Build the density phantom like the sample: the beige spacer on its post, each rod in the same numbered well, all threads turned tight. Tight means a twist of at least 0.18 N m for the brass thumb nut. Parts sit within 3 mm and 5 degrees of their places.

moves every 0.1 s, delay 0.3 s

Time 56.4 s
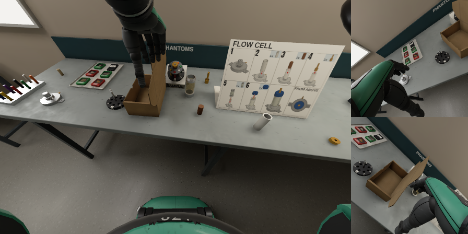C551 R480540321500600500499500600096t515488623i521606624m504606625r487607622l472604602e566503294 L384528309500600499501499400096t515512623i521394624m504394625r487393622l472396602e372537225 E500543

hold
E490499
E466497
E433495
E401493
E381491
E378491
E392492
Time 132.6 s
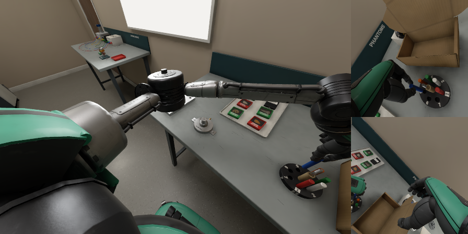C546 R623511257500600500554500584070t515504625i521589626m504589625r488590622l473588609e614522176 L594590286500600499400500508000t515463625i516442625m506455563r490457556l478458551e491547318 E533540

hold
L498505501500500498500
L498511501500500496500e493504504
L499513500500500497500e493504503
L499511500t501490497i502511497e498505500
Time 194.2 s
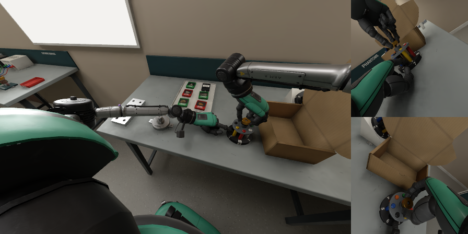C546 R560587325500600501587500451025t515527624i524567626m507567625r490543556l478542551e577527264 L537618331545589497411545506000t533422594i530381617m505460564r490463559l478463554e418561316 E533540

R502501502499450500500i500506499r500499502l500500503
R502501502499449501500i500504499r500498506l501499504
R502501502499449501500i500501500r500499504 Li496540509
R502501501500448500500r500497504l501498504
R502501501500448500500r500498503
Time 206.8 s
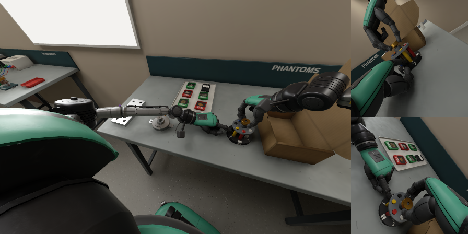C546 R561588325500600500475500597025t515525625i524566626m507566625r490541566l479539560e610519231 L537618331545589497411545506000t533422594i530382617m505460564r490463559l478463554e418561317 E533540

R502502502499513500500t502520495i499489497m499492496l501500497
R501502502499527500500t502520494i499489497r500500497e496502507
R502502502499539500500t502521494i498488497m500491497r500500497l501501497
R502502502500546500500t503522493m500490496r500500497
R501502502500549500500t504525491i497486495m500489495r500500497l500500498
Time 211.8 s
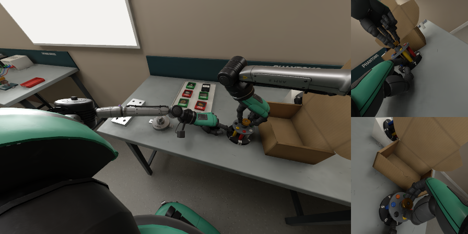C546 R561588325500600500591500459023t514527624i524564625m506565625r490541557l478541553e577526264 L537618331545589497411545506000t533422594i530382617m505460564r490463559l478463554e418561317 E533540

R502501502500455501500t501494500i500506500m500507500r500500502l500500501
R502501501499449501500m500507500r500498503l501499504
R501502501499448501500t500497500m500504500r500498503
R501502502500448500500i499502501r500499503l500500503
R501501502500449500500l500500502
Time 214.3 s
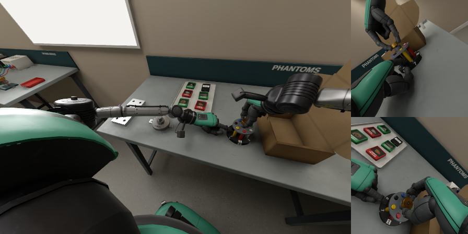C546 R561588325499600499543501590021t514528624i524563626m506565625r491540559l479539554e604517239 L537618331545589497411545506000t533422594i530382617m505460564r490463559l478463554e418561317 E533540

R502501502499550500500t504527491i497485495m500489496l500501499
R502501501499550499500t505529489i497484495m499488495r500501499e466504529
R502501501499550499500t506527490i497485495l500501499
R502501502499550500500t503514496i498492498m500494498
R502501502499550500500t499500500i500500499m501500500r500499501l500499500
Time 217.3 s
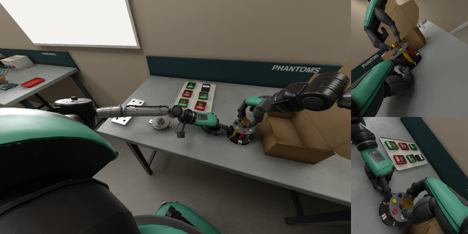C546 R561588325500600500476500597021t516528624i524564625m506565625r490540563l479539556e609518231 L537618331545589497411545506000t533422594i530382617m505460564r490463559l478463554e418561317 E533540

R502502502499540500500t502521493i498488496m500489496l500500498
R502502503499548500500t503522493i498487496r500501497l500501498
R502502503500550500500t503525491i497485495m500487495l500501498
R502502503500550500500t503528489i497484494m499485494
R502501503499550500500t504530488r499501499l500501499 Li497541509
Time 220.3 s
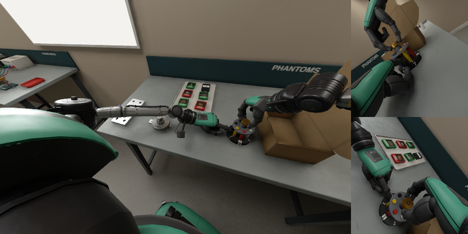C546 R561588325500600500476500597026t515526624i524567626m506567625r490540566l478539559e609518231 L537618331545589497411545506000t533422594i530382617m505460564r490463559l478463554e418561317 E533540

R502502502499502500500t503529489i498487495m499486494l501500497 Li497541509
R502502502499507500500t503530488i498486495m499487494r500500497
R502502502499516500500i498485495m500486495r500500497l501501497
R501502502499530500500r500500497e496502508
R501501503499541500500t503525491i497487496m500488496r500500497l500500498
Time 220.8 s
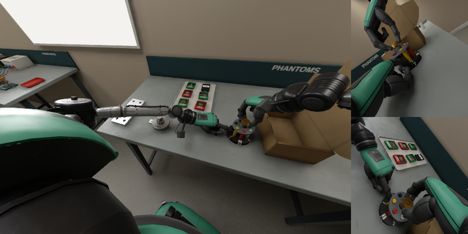C546 R561588325500600500480500598022t516529624i524565625m506565624r490540563l479539557e609518231 L537618331545589497411545506000t533422594i530382617m505460564r490463559l478463554e418561317 E533540

R502502503500547500500t503521493i497489497m499489496r500501497l500500498
R502502503500549500500t504524491i497488496m499488495l500501498
R502502503499550499500t504527490i498486496m500487495r500501497l500501498
R502501503499551499500t504529489i498485495m500486495l500501498e468497535
R502501503499551499500r500501498
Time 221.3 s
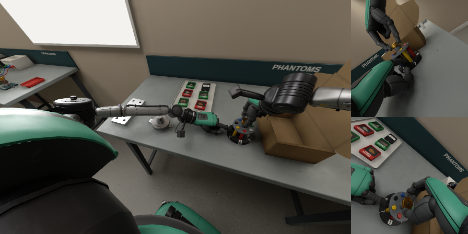C546 R561588325499600500551500586021t514528624i524565625m506565625r490541559l479540553e603517240 L537617331545589497411545506000t533422594i530382617m505460564r490463559l478463554e418561317 E533540

R502502502499551500500t505529489l500501499
R502502502499551500500i497487495r499502499e466508528
R503501502499551500500t504523493i498490497m500490496r500501500
R502502502499550500500t501508498i499497499m500497499
R502502502499546500500t499500500i500501500m500501500r500499500l500499500e476524517
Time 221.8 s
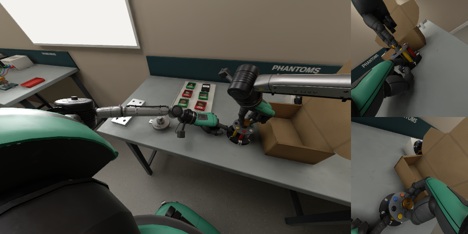C546 R561588325500600500600500508021t514528624i524564625m506565625r490542556l478542551e586519257 L538618331545589497411545506000t533422594i530382617m505460564r490463559l478463554e418561317 E533540

R502502502499528500500t500499500m500501500r500499500e488522509
R502502502500504500500t501499500i500502500m500501500 Li496540509
R502501502500477500500t501498500i500502500m500502500e511487493
R502501502500458501500t501495500i500506500m500506500r500500502l501500501 Li495540509
R501501501499450501500t501494500i500506500m500507500l501499503
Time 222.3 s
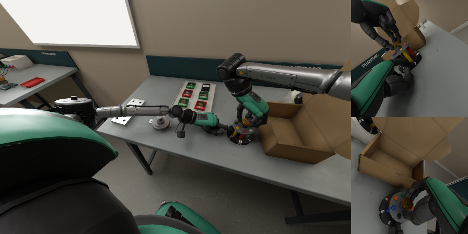C546 R561588325500600500587500451026t513525624i524566625m506567625r490542556l478541551e577527264 L537618331545589497411545506000t533422594i530382617m505460564r490463559l478463554e418561317 E533540

R501502501499448501500t501496500m500504500r500499505l501498506
R501502502500448501500t501499500
R501501502500448501500i499501500
R501501502500449500500r500500502l500500503
R502502501500449501500r500500502l500500502
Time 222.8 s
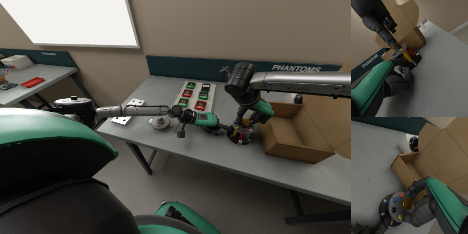C546 R561588325500600499593501537038t514520624i524572625m506573625r490541561l479539556e591518253 L537618331545589497411545506000t533422594i529382617m505460564r490463559l478463554e418561317 E533540

R502501502500449501500r500500502
R502501502500449501500t500503500i500499500m500497500r500500503l500500501
R502502502500453501500t500505500i500496500m500495500
R503501503500457501500t500505500m500495500e511505483
R503501504501468502500t500504500i500496500m500495500
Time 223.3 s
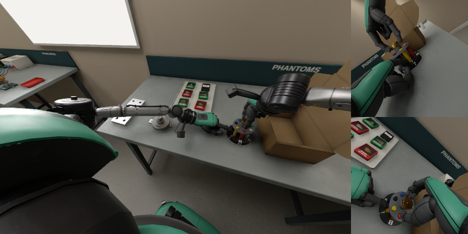C546 R560588325501600499522501598037t515521624i523573625m506572625r490541564l478539559e607518236 L537618331545589497411545506000t533422594i529382617m505460564r490463559l478463554e418561317 E533540

R503501504501486502500t500504500i500496500m501500500
R502502503500497501500t500504500m500501500 Li497541509
Rt500499500i500496500
Rt500506499i500499500m499497499
R502502502499504500500t502518495i499494498m500491497r500500498l501501498
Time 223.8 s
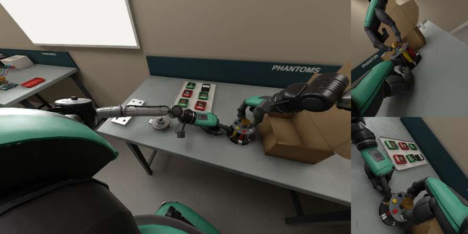C546 R561588325500600500476500597026t515526625i524567625m507568625r490541566l478539559e610521231 L537618331545589497411545506000t533422594i530382617m505460564r490463559l478463554e418561317 E533540

R502502502499509500500t503529490i498489496m500486495r500500497
R501502502499520500500t503530488i498486495m500486494l501501497e498500504
R501501502499535500500t503530489i498486496r500500497
R501501503500545500500m499486495r500500497l500500498
R501501503500549500500l500500498
R501501503500550500500r500500497l500500498
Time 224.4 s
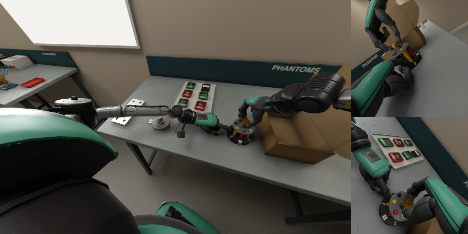C546 R561589325500600499507501600021t514529624i524565625m507566624r490541562l479540556e609520233 L537618331545589497411545506000t533422594i530382617m505460564r490463559l478463554e418561317 E533540

R502501503499550500500
R502501503499551499500t505530488r499501497l500501498
R502502503499551499500
R502501503499551500500e465503530
R502501503499551500500t506530488r500501498l500501498 Li496540509
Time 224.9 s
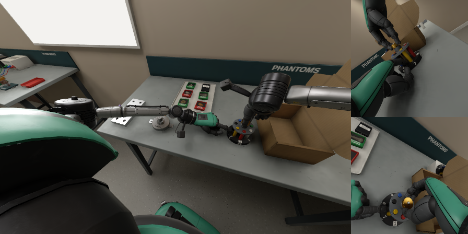C546 R561589325499600500578501562021t514529624i524565625m506565625r491541559l479540554e596520249 L538618331545589497411545506000t533422594i530382617m505460564r490463559l478463554e418561317 E533540

R502501502499550500500t503517495i499493498m500492497r500501499l500500499
R502501502499550500500t500502500i500499500m500499500r500500501l500500501
R502502502499540500500t500499500i500501500m500501500
Rt501499500i500502500m500501500e491512506
R501501502500493501500t501499500i500502500m500502500e504497498
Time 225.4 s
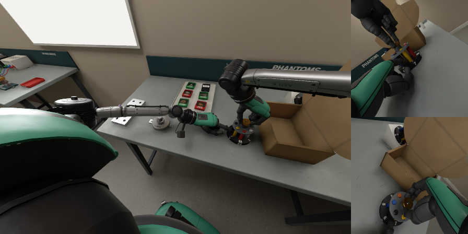C546 R561588325500600500593500464023t513527624i524565625m506566625r490542557l478541552e579525263 L538618331545589497411545506000t533422594i530382617m505460564r490463559l478463554e418561317 E533540

R502501502500469501500t501498500i500503500m500502500e513476490
R502501502500454501500t501493500i500506500m500506500r500500502l500500501 Li495541509
R502502501499449500500t501495500i500505500r500499505
R501501501499448500500m500503500r500500504l501498503e532488475
R501501502500448501500r500500503l501499503
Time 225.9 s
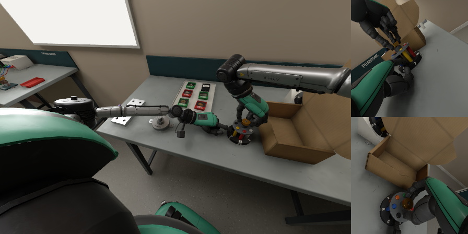C546 R561588325500600500597500477029t514525625i524568625m506569625r490542558l478541553e582520260 L537618331545589497411545506000t533422594i530382617m505460564r490463559l478463554e418561317 E533540

R501501502500449501500r500500502l500500503
R501502501500449501500r500500502l500500502
R501501502500449501500r500500502l500500502
R502502502500449501500 Li497541509
R502502502500451501500t501506500i500495500m500495500r500499502l501499502
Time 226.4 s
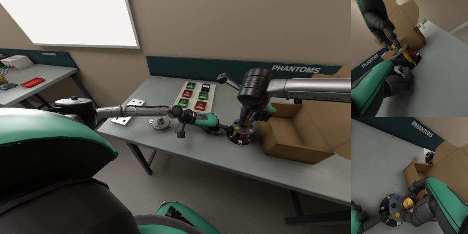C546 R561589325500600499573500568037t514520625i524573625m506573625r490541564l478540557e599516245 L537618331545589497411545506000t533422594i529382617m505460564r490463559l478463554e418561317 E533540

R503502502500455501500r500499501e515505478
R503501503500460501500t500505500i500495500m500495500
R503501504501475501500t500505500i500495500m500495500e505502492
R503501503501490501500t500505500i500495500m500495500
Rt500500499i500495500m500494500
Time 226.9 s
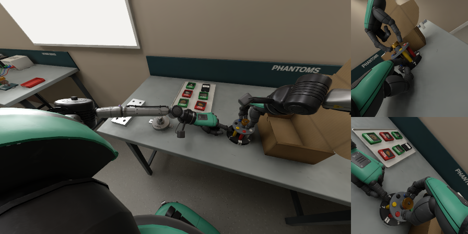C546 R561589325501600499491501600028t515525625i524568625m506569625r490540566l479539560e609519232 L537618331545589497411545506000t533422594i530382617m505460564r490463559l478463554e418561317 E533540

Rt500510497i499496499m500496498r500500499l500500499
R502502502499501501500t501522493i498491497m500491495r500500497l500500497
R502502502499505501500t502533488i498486495m499486493
R501501502499511500500i498486495r500500497l501500497
R501501502499525500500i498485495r500500497e497502506
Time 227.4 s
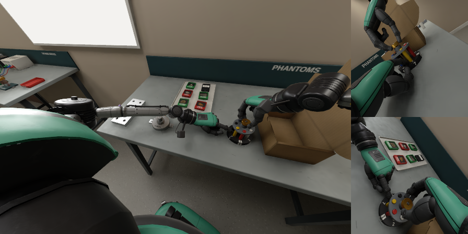C546 R561588325500600500476500597023t516526624i524565626m506565626r490540566l479539559e610519231 L538618331545589497411545506000t533422594i530381617m505460564r490463559l478463554e418561317 E533540

R501502502499539500500t502529489i497486495r500500497l501501498
R502502503499547500500t503522493i498490497m500489496r500500497l500501498
R502501503499550499500t504525491i497488496m500488495r500500497l500500498
R502501503500550499500t504529489i497486495m500486494l500500498
R502501503500550500500t504531488i497485495r500501498l500501498
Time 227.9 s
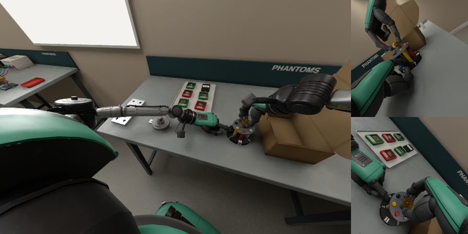C546 R561589325499600499520501598021t514529624i524564625m505565625r490540561l479540555e606518237 L537618331545589497411545506000t533422594i530382617m505460564r490463559l478463554e418561317 E533540

R502501503499551500500m500486494r500501498
R502501503499551500500l500501499
R502501502499551499500r500501499l500501499e465505529
R503501502499551500500t505528490i498487496m500487495
R503501502499550500500t502513497i499494498m500494498 Li495541509
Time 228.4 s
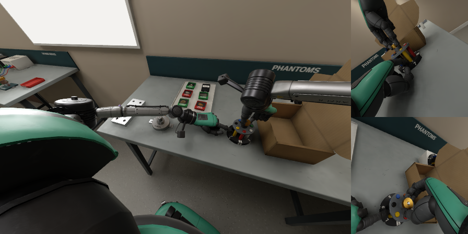C546 R561589325499600500595501532021t514528624i524564625m506565625r490541557l478541552e591519254 L538618331545589497411545506000t533422594i530381617m505460564r490463559l478463554e418561317 E533540

R502501502499549500500t500499500i500501500m499500500r500499500l500499501
R502502502499534500500m500501500
R501502501500511500500t501499500i500502500m500502500
R501502501500484500500t501499500i500502500m500502500
R502502502500462501500t500497500i500504500m500503500
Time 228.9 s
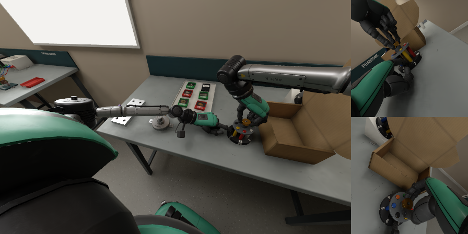C546 R561588325500600499586500450025t513526625i524565625m505566626r490541557l478541552e576526264 L537618331545589497411545506000t533422594i530381617m505460564r490463559l478463554e418561317 E533540

R502501502500451501500t500493500i500506500m500506500r500499502l501499503 Li496541509
R501501502500449501500t501494500m501504500r500501505
R501502502499449501500t501497500r500500505
R501501502500448501500t501500500r500499504l500500502
R501501501500448501500r500499503e531490468
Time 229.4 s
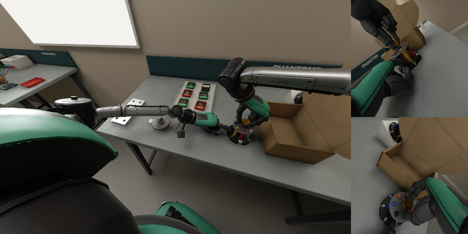C546 R561588325500600500600500503035t514521625i524571625m505572626r491540558l478540554e587519257 L537618331545589497411545506000t533422594i529382617m505460564r490463559l478463554e418561317 E533540

R501502501500449500500t500501500l500500502
R502501502500449501500t500501500r500500502
R502502502500449501500t500502500i500499500m500498500r499501502l500499503 Li497541509
R502501502501452501500t500506500i500495500m500494500
R502502502500457502500e513505481
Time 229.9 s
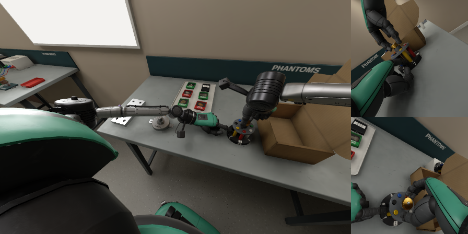C546 R561589325500600499545501589037t515520625i524572625m506572626r491539564l479540557e603516240 L538618331545589497411545506000t533422594i529381617m505460564r490463559l478463554e418561317 E533540

R503501503500464502500t500505500i500495500m500494500
R503501504501479501500t500505500i500495500m500499500e503501495
Rt500500499i500495500e501500498
Rt500502499i499499500m500498499
Rt500515496i498494498m500492497r500500499l501501499
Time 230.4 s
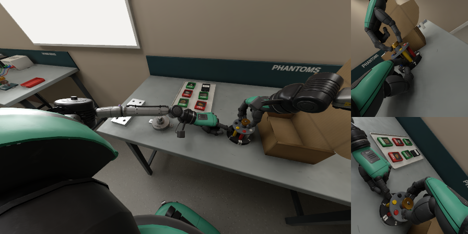C546 R561588325500600499478500598026t515526625i524567625m506567626r490540566l478539559e609518231 L537618331545589497411545506000t533422594i530382617m505460564r490463559l478463554e418561317 E533540

R502501502499502500500t502527492i498489496m499487495r500500497l501501497
R502501502499507500500t503533488i498485495m499485494
R501501502499514500500t502531488r500500497l501500497
R501502502499529500500m500485494r500500497e496502508
R501502502499542500500l500500498
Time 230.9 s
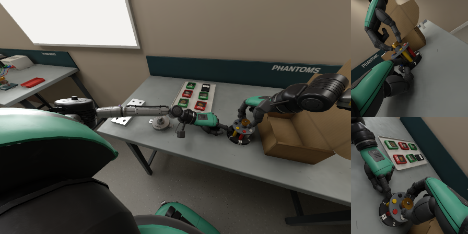C546 R561589325500600499480500598022t516528624i524564625m506565625r490540564l479540557e609518231 L538618331545589497411545506000t533422594i530382617m505460564r490463559l478463554e418561317 E533540

R502501503500548500500r500500497l500500498
R502501503500550500500
R502501503499550499500t504530488r500501497l500501498 Li495541509
R502501503499551499500
R502501503499551500500
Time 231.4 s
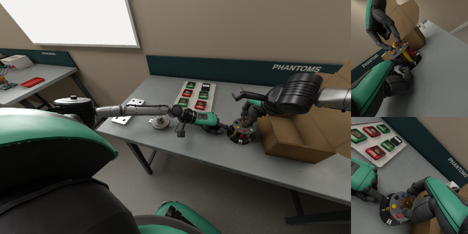C546 R561588325499600500552501586021t514528624i524564625m506565625r490540560l479540554e603517241 L537617331545589497411545506000t533422594i530382617m505460564r490463559l478463554e418561317 E533540

R502502503499550500500t505530488r500501498l500501499e466506531
R502502502499550500500e465505528
R502501502499551500500t504524492i498490496m500488495r500501499
R502501502499551500500t501508498i499496499m500496499r500500501
R502501502499547500500t500499500i500501500m500501500r500499501l500499501e476525517
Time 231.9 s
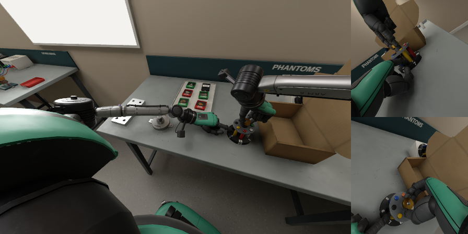C546 R561589325499600500598501518021t513528624i524564625m506565625r490541557l478541552e586519257 L538618331545589497411545506000t533422594i530382617m505460564r490463559l478463554e418561317 E533540

R502502501499527500500t502499500i500502500
R501502501499503500500t502498500i500502500m500501499 Li496541509
R501501502500477500500i500502500m500502500
R502501503500458501500t501495500i500505500m500505500r500500501l501500501
R502501502500450501500t502495500i500506500m500506500r500500504l500500503
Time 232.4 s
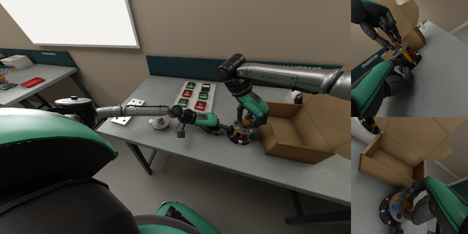C546 R561589325500600499587500451026t512525624i524566625m506567625r490541557l478541552e576527264 L537618331545589497411545506000t533422594i530381617m505460564r490463559l478463554e418561317 E533540

R501502501500448501500i499505500m500504500 Li497541509
R501501501500448501500t501499500r500501504l500500503
R501501502500449501500r500500504
R501501502500449501500r500500503
R501501502500449501500r500500502l500500502
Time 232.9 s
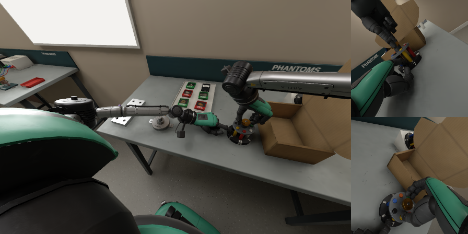C546 R561589325500600499596501528037t515520624i524572625m506573625r490541561l478540555e592519253 L537618331545589497411545506000t533422594i530381617m505460564r490463559l478463554e418561317 E533540

R502502501500449501500r500500502
R502502501500449501500t500503500i500498500m500497500l501499503
R502502502500453501500t500505500i500496500m500495500
R502502503500457501500i500496500m500495500l501499501e511505483
R503501504501468501500t500504500i500496500m500495500
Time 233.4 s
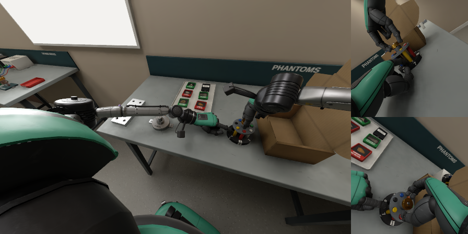C546 R561589325500600499522501598036t515521624i523572625m506572625r490541566l478540559e607519236 L537618331545589497411545506000t533422594i530382617m505460564r490463559l478463554e418561317 E533540

R503500504501485502500t500504500i500496500m500499500
Rt500501500i500496500m500501500 Li496541509
Rt500499500i500495500
Ri500498500
Rt501512497i499496499m500494498r500500499l500500499
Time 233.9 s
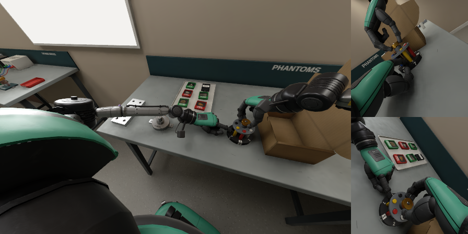C546 R561588325500600500475500597026t515526625i524566625m506567625r490541566l479539560e610522231 L537618331545589497411545506000t533422594i530382617m505460564r490463559l478463554e418561317 E533540

R502502502499501500500t501517496i499494498m500492497r500500497l500500497 Li495541509
R502502502499506500500l501500497e498493501
R501502502500514499500t501517495i499492497m500493498r500500497
R501502502499528499500t502519494i499490497m499492497r500500497l501501498e497503507
R502502502499541500500t504521494m499491497l500500498
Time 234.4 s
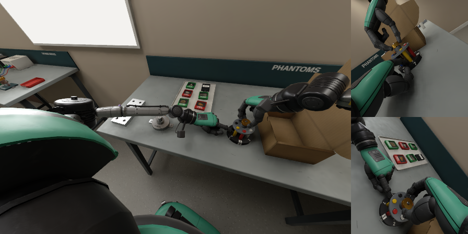C546 R561589325499600499482501598022t514528624i524565625m507565624r490541563l479539557e610521231 L537618331545589497411545506000t533422594i529382617m505460564r490463559l478463554e418561317 E533540

R502502503500548500500t506523492i498489496m499489495r500500497l500500498
R502501503500548499500t507526491i497487496m500487495l500500498
R502501503500538500500t508529489i497486495m500486494r500500497l500501498 Li497541509
R503501503500526500500t510529489l500501498
R502501501499491500500t512529489r499501498l500501498
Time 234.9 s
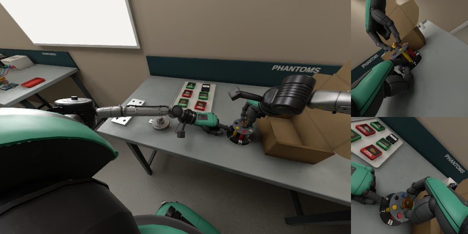C546 R561589325500600500549500587021t511529624i525564625m506566625r491540560l479540554e604520240 L538618331545589497411545506000t533422594i529381617m505460564r490463559l478463554e418561317 E533540

Rt514530489m498486494
hold
Rt510529489i497485495r500501499l500501499
hold
R500502503500503500500
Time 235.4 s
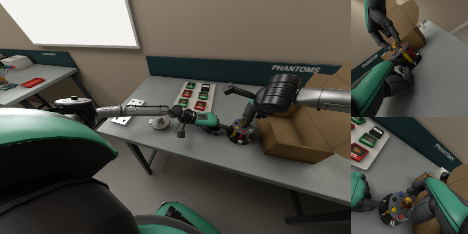C546 R561589325500600499552500585020t513529624i525565625m505564624r490541557l478541551e603520241 L537618331545589497411545506000t533422594i530382617m505460564r490463559l478463554e418561317 E533540

R500502503501508501500i496484494m500489495r500501499
R500501503501512501500
R500501503500514500500
R500501503499513500500t512529488
R500501503500510500500
